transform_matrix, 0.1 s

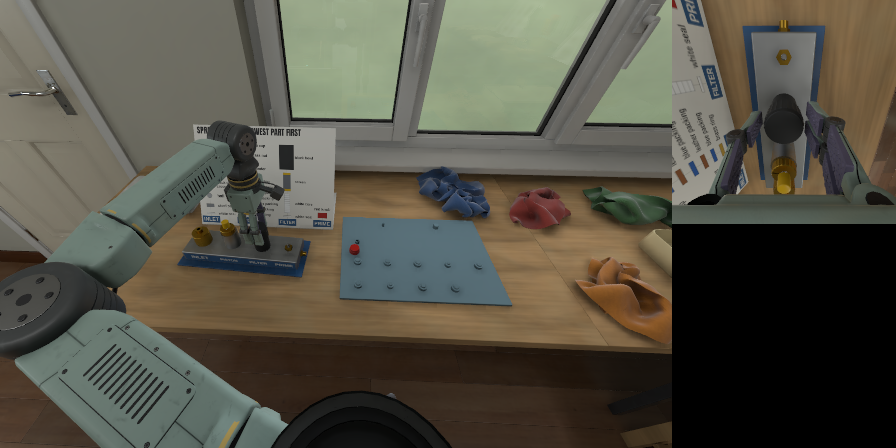R 665 322 836, 0 0 -100, -99 -10 0, 55. Base. Camera 236 18 1321, 70 16 -69, 22 -98 0
matrix: 0.100 -0.995 0.001 0.665 -0.995 -0.100 0.000 0.322 0.000 -0.001 -1.000 0.836; gripper: 0.055
base: 0.000 0.000 0.000

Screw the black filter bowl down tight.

matrix: 0.563 -0.826 0.001 0.665 -0.826 -0.563 0.001 0.322 0.000 -0.001 -1.000 0.836
